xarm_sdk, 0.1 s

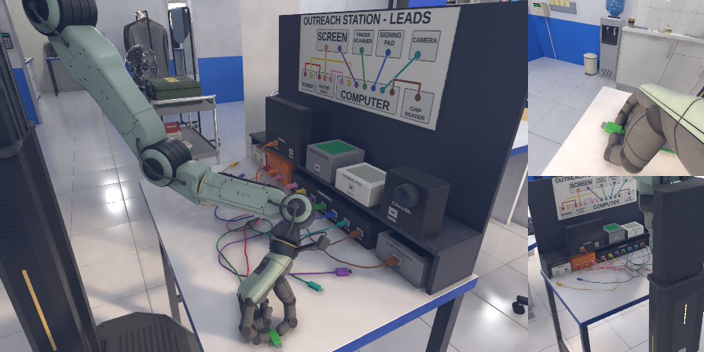R 363 -516 -2, 2 -46 -89, -100 -4 0, 6, tips 23 38 129, 24 74 131, 8 52 90, -14 48 80. Camera 171 -937 566, 35 84 -42, 92 -39 -1
arm.set_servo_cartesian([363.2, -515.6, -1.9, 179.9, -27.2, -87.7])
arm.set_gripper_position(45)
arm.move_thumb(22.8, 37.8, 128.6)
arm.move_index(23.7, 73.7, 130.6)
arm.move_middle(8.0, 52.3, 89.6)
arm.move_ring(-13.5, 48.4, 79.6)

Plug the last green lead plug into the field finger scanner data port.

arm.set_servo_cartesian([362.2, -515.4, -2.7, 179.7, -27.1, -87.7])
arm.set_gripper_position(22)
arm.move_thumb(22.6, 39.5, 128.5)
arm.move_index(24.6, 69.8, 130.6)
arm.move_middle(8.0, 52.5, 88.8)
arm.move_ring(-13.5, 48.4, 79.4)
